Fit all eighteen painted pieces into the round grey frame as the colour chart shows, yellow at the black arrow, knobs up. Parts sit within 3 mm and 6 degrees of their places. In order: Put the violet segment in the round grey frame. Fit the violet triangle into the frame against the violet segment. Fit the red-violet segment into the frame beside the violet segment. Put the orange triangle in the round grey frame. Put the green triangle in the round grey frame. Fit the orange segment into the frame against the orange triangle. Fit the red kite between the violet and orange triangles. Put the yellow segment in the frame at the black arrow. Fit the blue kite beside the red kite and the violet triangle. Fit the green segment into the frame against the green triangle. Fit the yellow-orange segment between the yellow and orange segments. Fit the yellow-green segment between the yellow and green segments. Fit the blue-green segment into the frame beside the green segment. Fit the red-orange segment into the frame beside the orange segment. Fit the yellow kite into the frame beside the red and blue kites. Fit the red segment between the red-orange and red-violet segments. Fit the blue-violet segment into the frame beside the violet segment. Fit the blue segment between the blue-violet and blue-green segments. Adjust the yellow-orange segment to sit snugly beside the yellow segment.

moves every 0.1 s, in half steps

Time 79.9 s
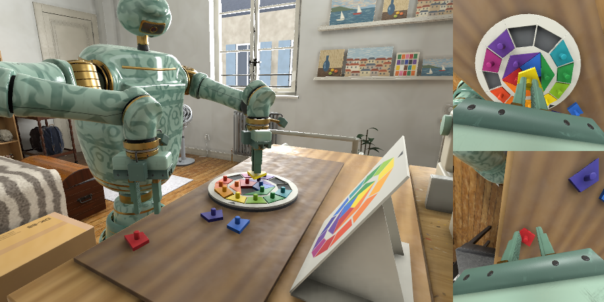C515 R456570383500600500600500502032e391500359 L519568440499600500512500401011e524525514

R467512445498464502500 L452508459498550500500e471520456
R482512473500482500500 L475510479498526500500
R494512491500494500500 L491508492500510500500
R498508498 L498506500500502500500
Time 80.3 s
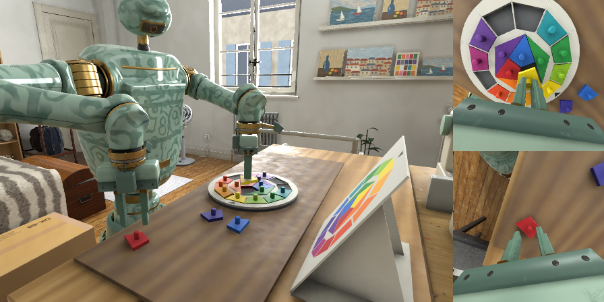C515 R453573377500600500599500515032e383501360 L515570436499600500494500400011e520528508

R500504500
R500500500
L500500500
hold
hold
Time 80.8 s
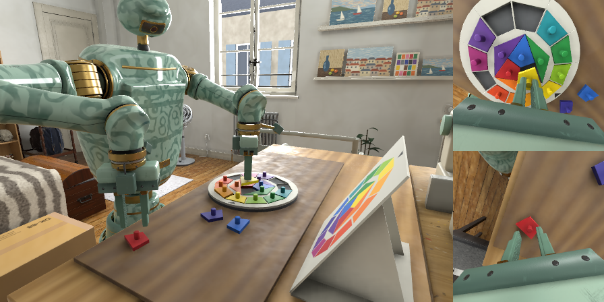C515 R453573377500600500599500514032e384502360 L515570436499600500494500400011e520529508

hold
R500510500 L502512500
R502520498 L502524498500500498500
R502524498 L502526498
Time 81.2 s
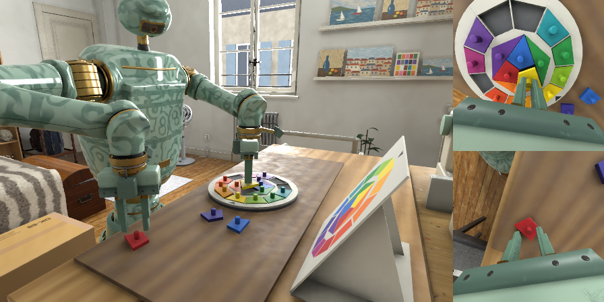C515 R453576377500600500599500514032e384502360 L515574436500600500494500400011e519530508

R500524498 L502520500
R500518500 L500516500
R500510500 L500512500
L500510500
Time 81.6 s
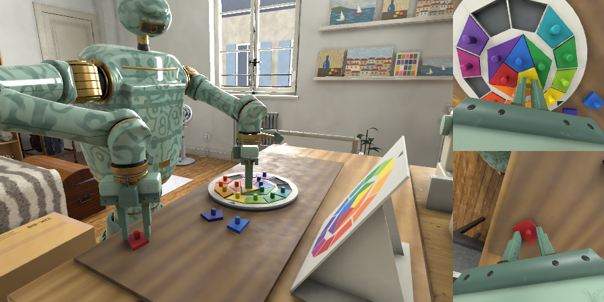C515 R453579376500600500599500514032e386503359 L515577436500600500494500400011e518533508

L500508502
hold
hold
hold
R500500502500500500468 L500498500500500500521
